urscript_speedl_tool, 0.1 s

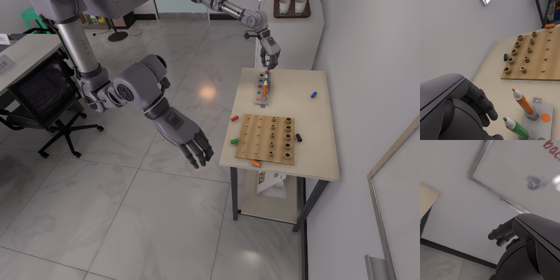R -104 492 384, 0 100 0, 87 0 -49, 96, tips 15 -12 123, 26 105 124, 5 106 125, -16 106 122, -40 102 103. L 228 679 1028, -2 100 1, -57 -2 82, 20, tips 15 -29 124, 22 -65 125, 5 -64 125, -11 -40 66, -27 -38 59. Base. Camera 849, -8 77 63, 100 10 0

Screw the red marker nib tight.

speedl(in_tool([0.000, 0.000, 0.000, 0.00, 0.00, 0.00]), a=5) # right
rq_move(0) # right
set_thumb([0.000, 0.000, 0.000]) # right
set_index([0.000, 0.000, 0.000]) # right
set_middle([0.000, 0.000, 0.000]) # right
set_ring([0.000, 0.000, 0.000]) # right
set_little([0.000, 0.000, 0.000]) # right
speedl(in_tool([-0.042, 0.016, -0.004, -0.03, 0.08, -1.75]), a=5) # left
rq_move(203) # left
set_thumb([0.000, 0.000, 0.000]) # left
set_index([0.000, 0.000, 0.000]) # left
set_middle([0.000, 0.000, 0.000]) # left
set_ring([0.000, 0.000, 0.000]) # left
set_little([0.000, 0.000, 0.000]) # left
set_base([0.000, 0.000, 0.00])
